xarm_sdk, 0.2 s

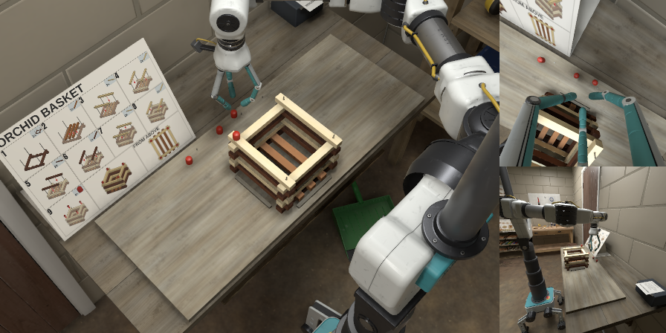R 586 -156 137, -1 0 -100, 1 -100 0, 29, tips 0 -21 200, 18 10 200, -18 10 200. Base. Camera -75 430 1264, 38 -36 -85, -70 -71 -1
arm.set_servo_cartesian([585.5, -156.0, 136.8, -179.7, 0.6, 0.5])
arm.set_gripper_position(140)
arm.move_thumb(0.0, -21.0, 200.0)
arm.move_index(17.9, 10.5, 199.7)
arm.move_middle(-17.7, 10.4, 199.8)
base.move(0.0, 0.0, 0.0)

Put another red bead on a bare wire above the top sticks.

arm.set_servo_cartesian([616.8, -178.4, 91.3, -180.0, 0.3, -8.0])
arm.move_thumb(0.0, -21.3, 200.0)
arm.move_index(17.9, 10.6, 199.7)
arm.move_middle(-17.9, 11.1, 199.7)
base.move(-0.1, 0.1, 0.0)
